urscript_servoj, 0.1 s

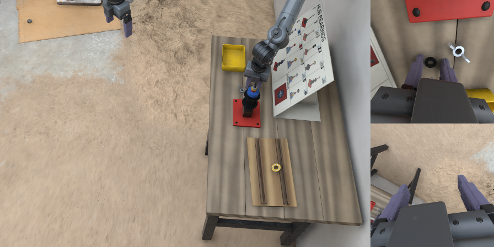R joints 29 -8 -14 65 2 -95 15, 579 -93 1097, 0 0 -100, 0 -100 0, 94. L joints -20 6 11 78 -18 -58 33, 239 338 832, 0 0 -100, 44 -90 0, 35. Torso joints 736. Base. Camera 1227 813 2153, -41 -35 -84, -70 72 5
servoj([0.5102, -0.1382, -0.2479, 1.1391, 0.0295, -1.6663, 0.2538]) # right
rq_move(0) # right
servoj([-0.3536, 0.1067, 0.1885, 1.3616, -0.3171, -1.0055, 0.5820]) # left
rq_move(161) # left
set_torso([0.736])
set_base([0.000, 0.000, 0.0000])

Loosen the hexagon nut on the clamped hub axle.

servoj([-0.3686, 0.1019, 0.2024, 1.4002, -0.3309, -1.0292, 0.5859]) # left
rq_move(159) # left
set_base([0.000, 0.000, 0.0002])
